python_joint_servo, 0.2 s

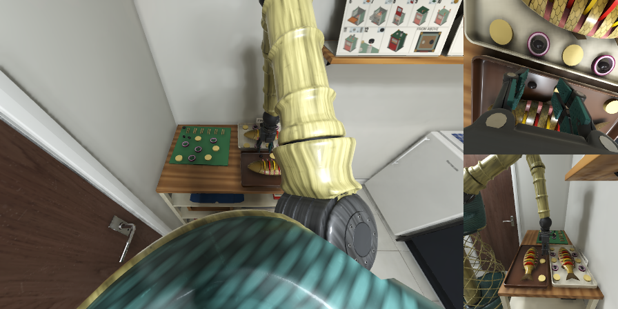R joints 130 27 -33 116 48 -14 -47, 474 -618 68, 1 -1 -100, -65 -76 0, 55. Torso joints 826. Base. Head -40 51. Camera 108 -50 789, 49 -41 -77, -65 -76 0
arm.servo_j([2.265, 0.478, -0.578, 2.016, 0.835, -0.236, -0.821])
arm.gripper.move(0.055)
torso.move(0.826)
base.move(0.000, 0.000, 0.000)
head.move(-0.703, 0.881)

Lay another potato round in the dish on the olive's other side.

arm.servo_j([2.214, 0.385, -0.529, 1.983, 0.866, -0.280, -0.744])
base.move(0.000, 0.000, -0.001)
